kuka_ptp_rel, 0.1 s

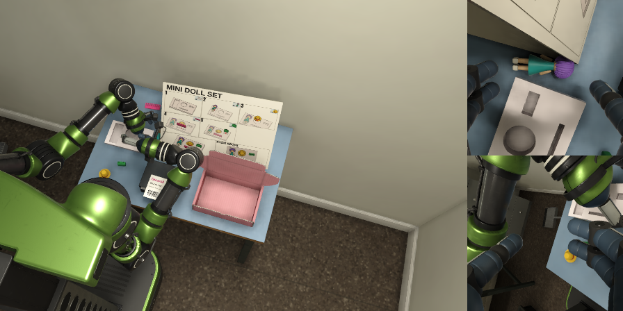R joints 21 -5 128 100 -108 94, 422 -119 1059, 33 75 -58, 37 -67 -65, 44, tips 0 -31 146, 12 30 147, -12 30 147. L joints -26 28 72 44 -112 48, 536 -124 863, 12 -35 -93, -96 -29 -2, 88, tips 0 53 146, 12 -52 147, -12 -52 147. Torso joints 626. Base. Camera -129 -522 2477, 38 5 -92, 27 -96 6

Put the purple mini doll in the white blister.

R: GRIP(43.9)
L: PTP_REL {A1 -0.09, A2 0.06, A3 -0.56, A4 -0.13, A5 0.42, A6 -0.30}
L: GRIP(88.3)
